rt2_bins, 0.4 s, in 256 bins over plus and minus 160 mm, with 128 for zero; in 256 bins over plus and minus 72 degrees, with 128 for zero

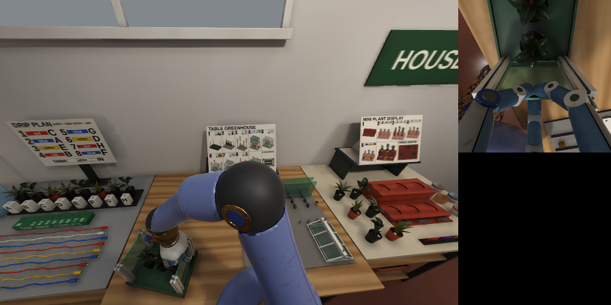R 277 299 156, 0 -4 -100, 69 -72 3, 5, tips 0 -10 146, 8 3 147, -11 6 147. Base. Camera 28 143 805, 81 -8 -58, -9 -100 0

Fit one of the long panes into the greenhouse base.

0 149 92 161 128 128 117 215 128 121 128 135 132 128 123 131 128 128 128 128
